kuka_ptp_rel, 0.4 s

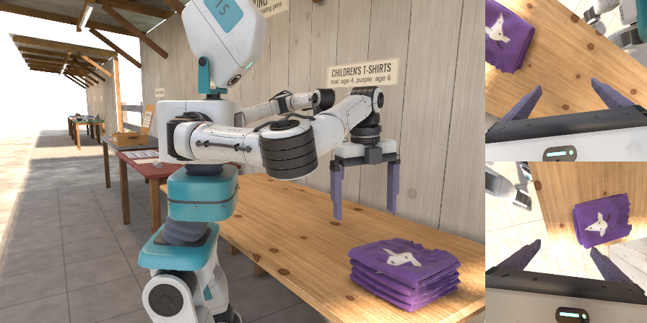R joints 90 47 -74 103 -88 101 -49, 471 -212 252, 7 5 -100, 96 26 8, 128. L joints 107 39 -93 108 -75 93 -35, 416 143 261, 0 0 -100, -97 25 0, 128. Torso joints 381. Base. Camera 250 -997 506, -9 98 -18, 100 9 0

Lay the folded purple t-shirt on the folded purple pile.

END
